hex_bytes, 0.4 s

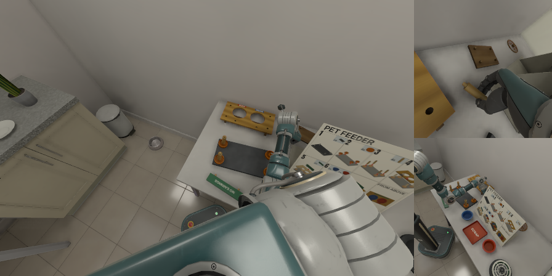R 439 695 393, -10 100 -2, 99 10 3, 15, tips 15 30 124, 23 61 125, 6 60 126, -10 41 57, -22 41 52. Base. Camera 726, 0 86 50, 100 0 0

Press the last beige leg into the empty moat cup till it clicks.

66274F8496F07C74FFFE48008008008008008008008008007FB80E7F67FB80D7F4800800800
